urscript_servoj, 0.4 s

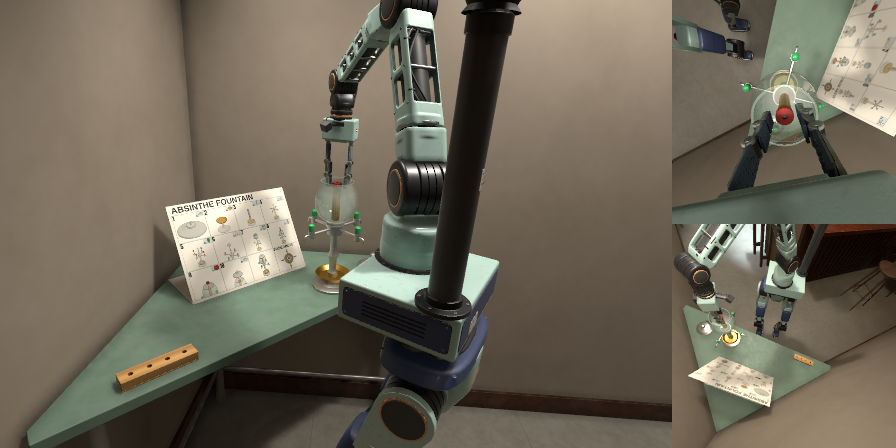R joints 46 21 9 101 -3 59 -143, 401 -296 360, 0 0 -100, 96 30 0, 42. Torso joints 411. Base. Camera -226 706 658, 50 -80 -35, -84 -54 5
servoj([0.8016, 0.3581, 0.1563, 1.7584, -0.0610, 1.0292, -2.4943])
rq_move(178)
set_torso([0.411])
set_base([0.000, 0.000, 0.0000])

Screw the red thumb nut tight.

servoj([0.8013, 0.3574, 0.1548, 1.7592, -0.0601, 1.0289, -2.4899])
rq_move(255)
